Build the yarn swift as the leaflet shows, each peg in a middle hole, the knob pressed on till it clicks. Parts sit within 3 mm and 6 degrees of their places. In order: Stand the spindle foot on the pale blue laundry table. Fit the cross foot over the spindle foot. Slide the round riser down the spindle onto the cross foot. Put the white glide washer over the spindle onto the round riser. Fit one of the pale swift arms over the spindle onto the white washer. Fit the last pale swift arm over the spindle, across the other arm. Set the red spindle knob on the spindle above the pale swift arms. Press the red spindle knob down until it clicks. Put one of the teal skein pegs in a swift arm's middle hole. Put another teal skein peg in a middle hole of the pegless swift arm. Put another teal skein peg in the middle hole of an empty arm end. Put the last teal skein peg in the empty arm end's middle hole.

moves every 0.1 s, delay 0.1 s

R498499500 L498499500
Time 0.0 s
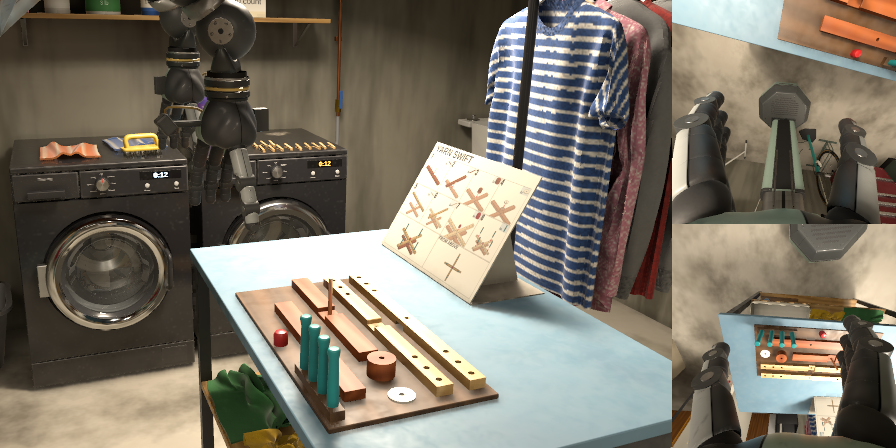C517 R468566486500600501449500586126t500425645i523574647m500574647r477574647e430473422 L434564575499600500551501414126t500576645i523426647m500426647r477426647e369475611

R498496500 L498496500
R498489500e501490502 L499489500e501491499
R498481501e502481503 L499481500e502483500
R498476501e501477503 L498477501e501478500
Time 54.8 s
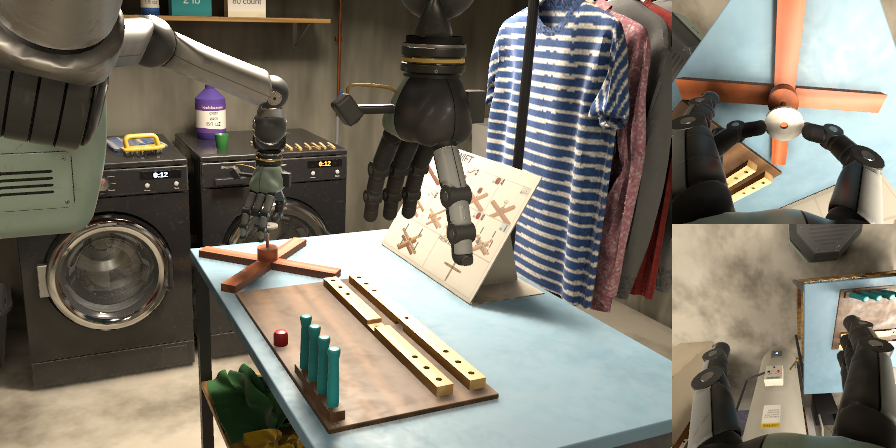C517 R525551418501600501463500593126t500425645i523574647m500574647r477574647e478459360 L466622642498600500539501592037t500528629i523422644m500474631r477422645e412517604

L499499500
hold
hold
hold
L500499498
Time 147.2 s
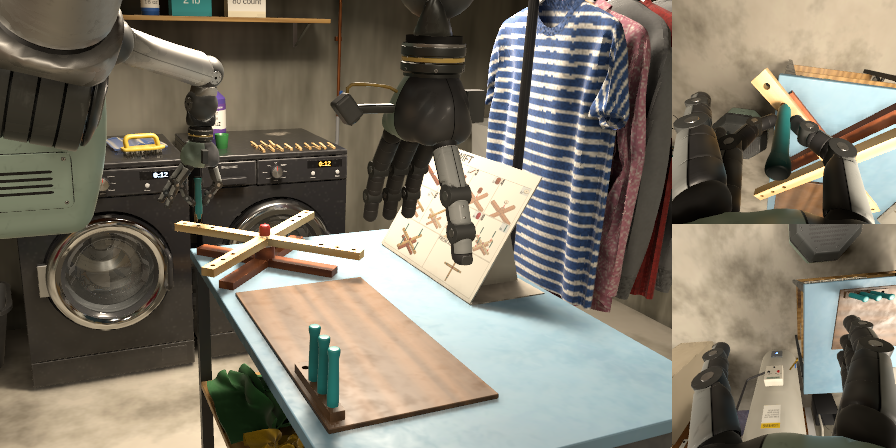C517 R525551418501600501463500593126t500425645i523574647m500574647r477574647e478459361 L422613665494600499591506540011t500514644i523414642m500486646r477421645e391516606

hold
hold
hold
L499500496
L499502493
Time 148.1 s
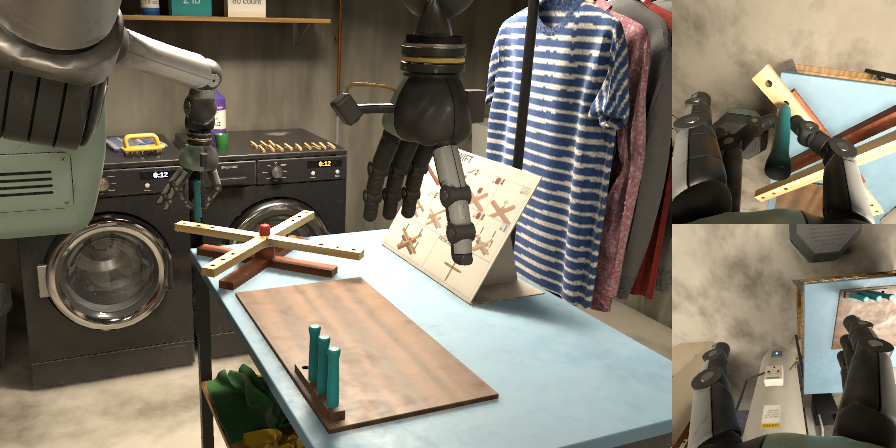C517 R525551418501600501463500593126t500425645i523574647m500574647r477574647e478459361 L422615663494600499591506540011t500514644i523414642m500486646r477421645e389517606

L500506498
L499506498
L499506498
L499505497500499500500
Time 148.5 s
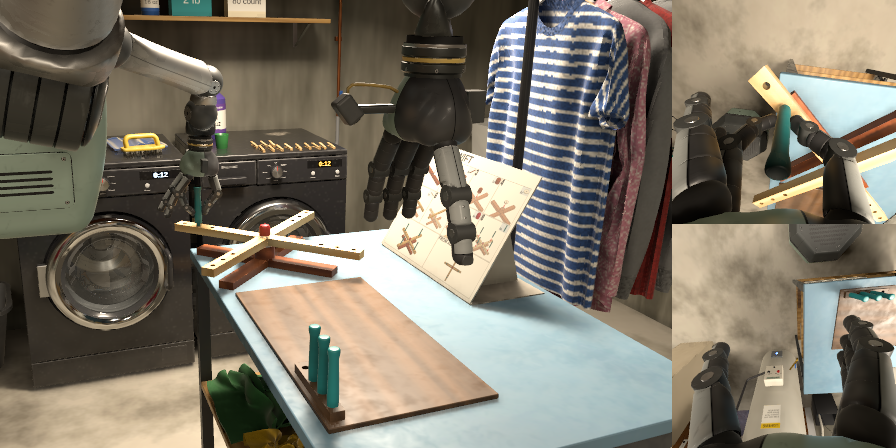C517 R525551418500600501463500593126t500425645i523574647m500574647r477574647e478459361 L422619663494600499591506540011t500514644i523414642m500486646r477421645e390518606

hold
hold
hold
L499499499t500488495m500521490r500501500
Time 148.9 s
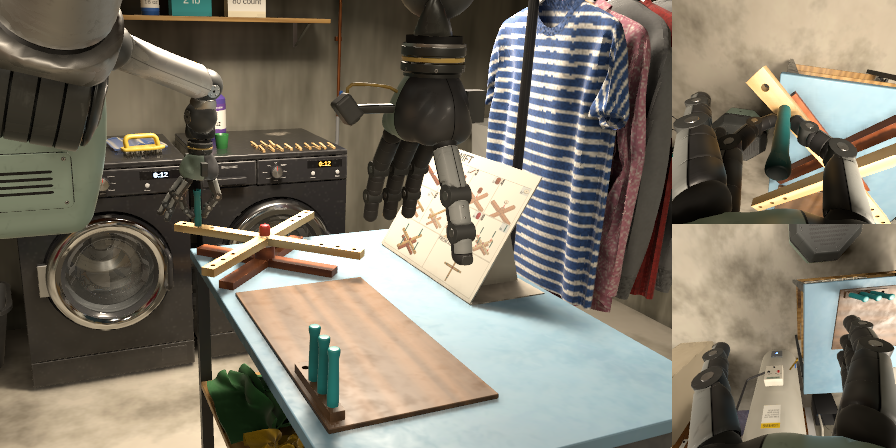C517 R525551418501600501463500593126t500425645i523574647m500574647r477574647e478459361 L422620663494600498591506541011t500514644i523414642m500486646r477421645e390519606

Lt500500499m500501500r500501500
Lt500501500m500499500r500499500
Lr500499500
Lt500501500
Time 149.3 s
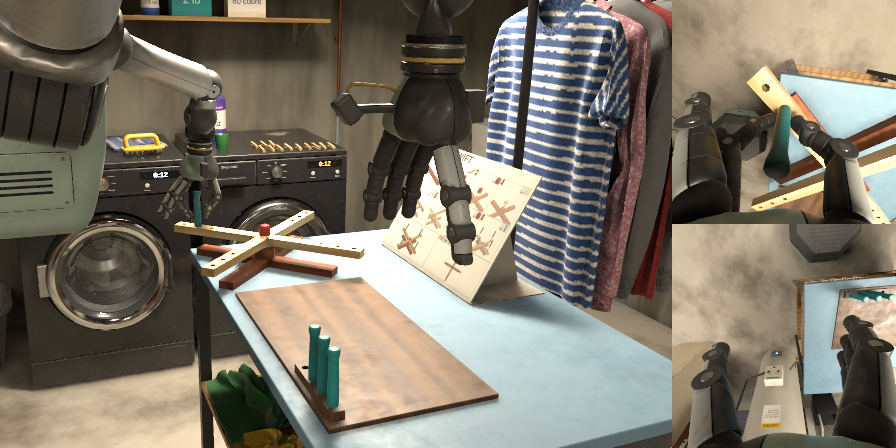C517 R525551418501600501463500593126t500425645i523574647m500574647r477574647e478459361 L422620663494600498591506541015t500516644i523414642m500483647r477421645e390519606

Lm500500499
Lt500505500i500499499m500496500r500499499
Lt500507500i500491494m500494499r500488493
Li500490493m500495500r500483490
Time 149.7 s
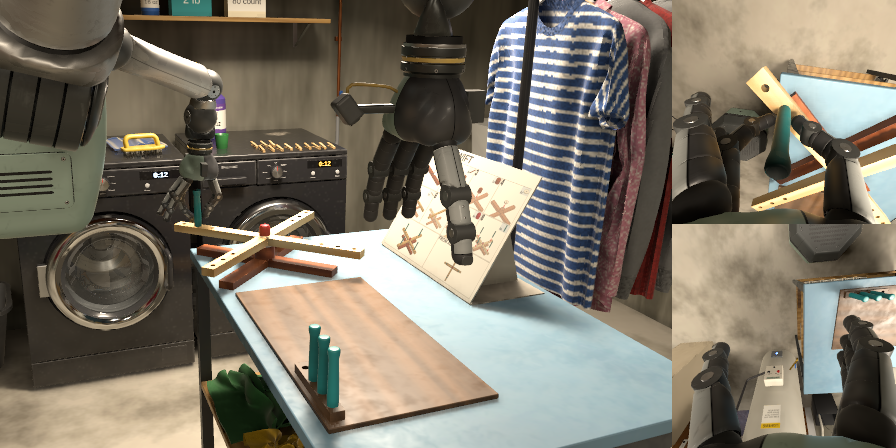C517 R525551418500600501463500593126t500425645i523574647m500574647r477574647e478459361 L422620663494600498591506541020t500519644i523414642m500482646r477421645e390519606

Li500490493r500484490
L501494496i500495496r500488491
L502486493i500495496r500492494
L507483483r500494495
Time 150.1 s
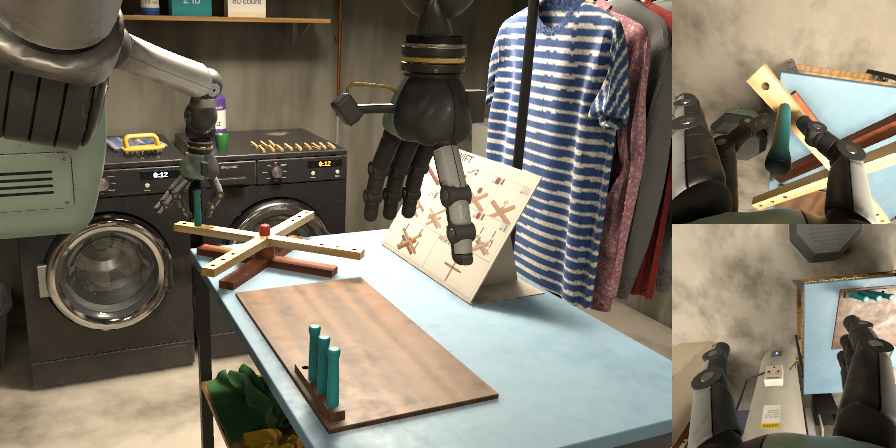C517 R525551418500600501463500593126t500425645i523574647m500574647r477574647e478459361 L423619662494600499591506541028t500524644i523404635m500478646r477403634e390519606

L515486467i500496497
L520491455i500496496r500498498
L523495452501501499500i500496496
L523497451
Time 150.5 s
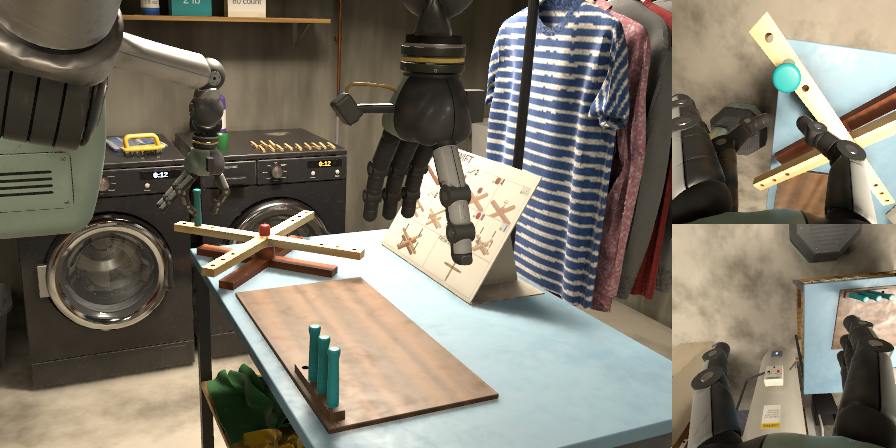C517 R525551418500600501463500593126t500425645i523574647m500574647r477574647e478459361 L429614647495600499591505541029t500524644i523401633m500478646r477398630e380517605

L523497451i500498498
L523498452
Re501500502 L523498452499500499500e506496501
L523498452i500495495
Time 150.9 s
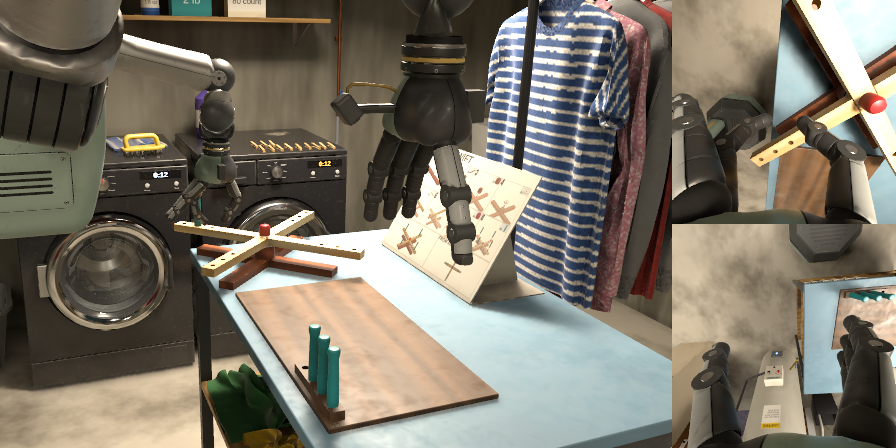C517 R525551418500600501463500593126t500425645i523574647m500574647r477574647e478459361 L439614626495600500591504541029t500524644i523403634m500478646r477398629e377517605

L524497452
L523499451500501500500
L523499452500501499500
L523498452
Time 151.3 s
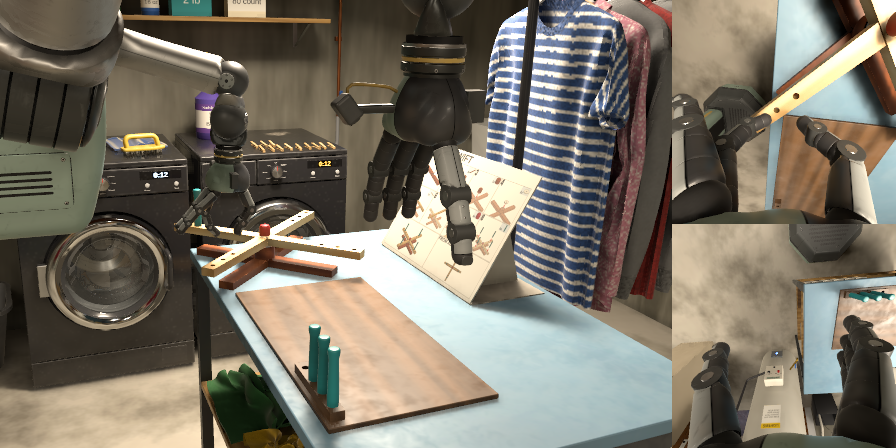C517 R525551418500600501463500593126t500425645i523574647m500574647r477574647e478459361 L449613605496600500592504540029t500524644i523403634m500478646r477398629e383516606

L523498452e531494502
L523498452e536493501
L523498451499501499500e538493499
L522498452
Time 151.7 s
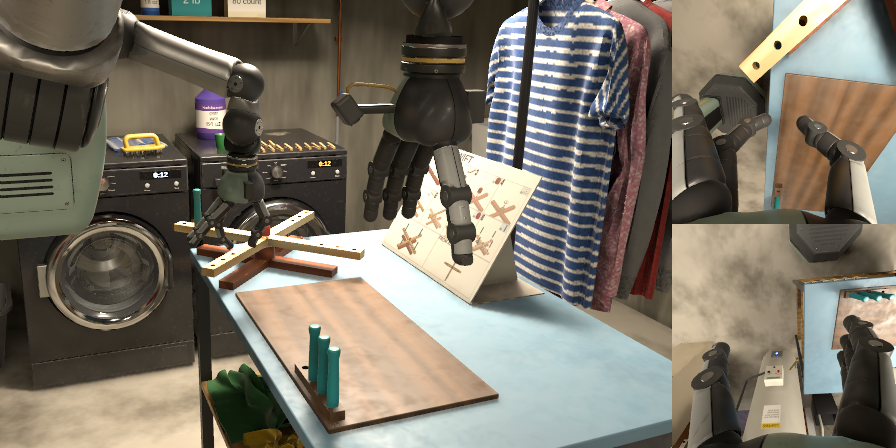C517 R525551418501600501463500593126t500425645i523574647m500574647r477574647e478459361 L460613581497600500592503540029t500524644i523402634m500478646r477398629e399513606

L523498452
L523498452500500499500
L523498452e547496489
L523498452500501499500e549495485
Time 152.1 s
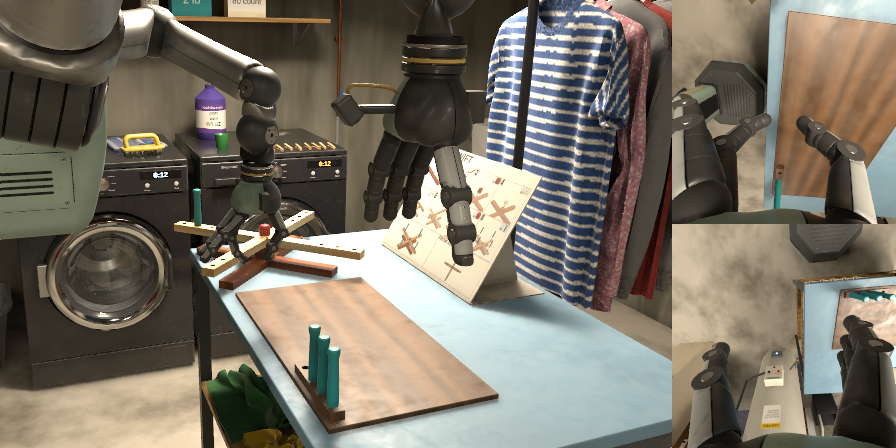C517 R525551418500600501463500593126t500425645i523574647m500574647r477574647e478459361 L468612562497600500592502539029t500524644i523402634m500478646r477398629e414512603

L523498451
L523498451
L523498452e547498475
L522498452499500499500e545490470
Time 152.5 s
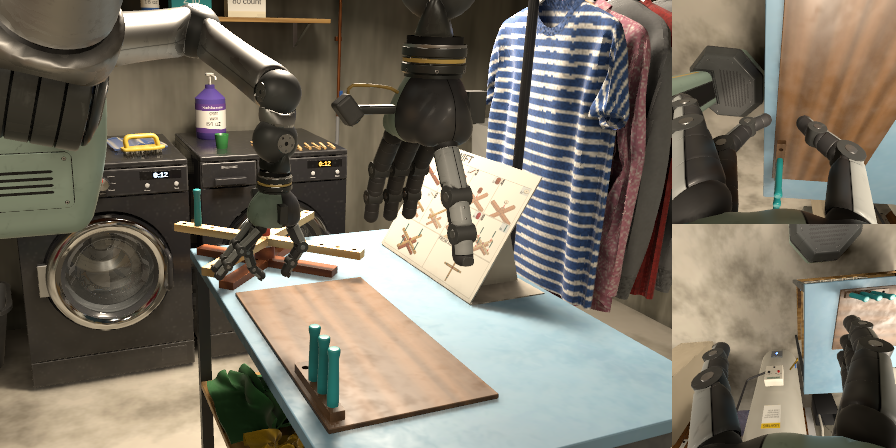C517 R526551418500600501463500593126t500425645i523574647m500574647r477574647e478459361 L478612541497600501592502539029t500524644i523402634m500478646r477398629e436511594

L522498452e543490467
L522498453500501499500e540497465
L522498452e538502462
L521499453e534503462
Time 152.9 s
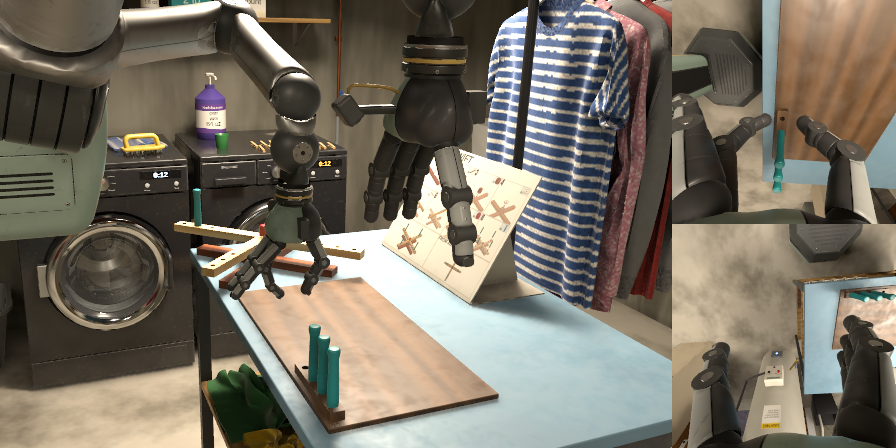C517 R526551418500600501463499593126t500425645i523574647m500574647r477574647e478459361 L487611519498600501593501538029t500524644i523402634m500478646r477398629e455508579

L521498454e531500459
L518498460e525494462
L514498471e517492470
L507499483e509494483
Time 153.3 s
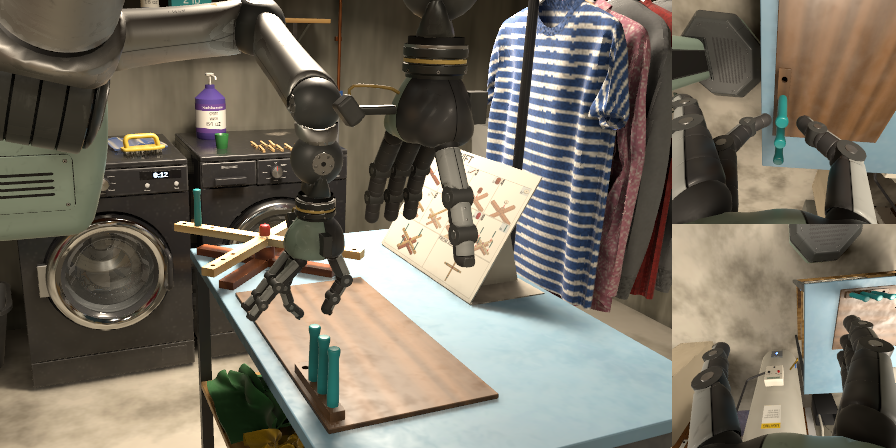C517 R526551418500600501463499593126t500425645i523574647m500574647r477574647e478459361 L496611500498600501593501538029t500524644i523402634m500478646r477398629e468507561

L501499494e503499495
L499499500
L499499502500500499500
hold
